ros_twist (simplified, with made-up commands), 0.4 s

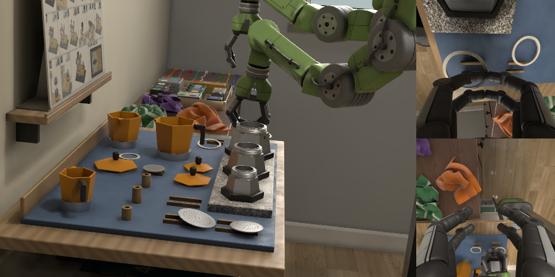R 418 -432 1020, 0 1 -100, -100 -1 0, 45, tips 19 -30 147, 18 31 146, -18 30 147, -18 -30 146. L 389 -176 886, 10 -12 -99, 99 -1 10, 0, tips 18 7 131, 18 -7 131, -18 -7 130, -18 5 131. Base. Camera 340 1568 1329, 8 -96 -26, -99 -10 8

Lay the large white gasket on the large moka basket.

right_twist: {linear: {x: 0.000, y: 0.000, z: 0.000}, angular: {x: 0.00, y: 0.00, z: 0.00}}
right_gripper: {position: 0.045}
right_thumb: {thumb_x: 0.000, thumb_y: 0.000, thumb_z: 0.000}
right_index: {index_x: 0.000, index_y: 0.000, index_z: 0.000}
right_middle: {middle_x: 0.000, middle_y: 0.000, middle_z: 0.000}
right_ring: {ring_x: 0.000, ring_y: 0.000, ring_z: 0.000}
left_twist: {linear: {x: 0.030, y: 0.183, z: 0.149}, angular: {x: -0.02, y: 0.17, z: 0.00}}
left_gripper: {position: 0.000}
left_thumb: {thumb_x: 0.000, thumb_y: 0.000, thumb_z: 0.000}
left_index: {index_x: 0.000, index_y: 0.000, index_z: 0.000}
left_middle: {middle_x: 0.000, middle_y: 0.000, middle_z: 0.000}
left_ring: {ring_x: 0.000, ring_y: 0.000, ring_z: 0.000}
cmd_vel: {linear: {x: 0.000, y: 0.000}, angular: {z: 0.000}}
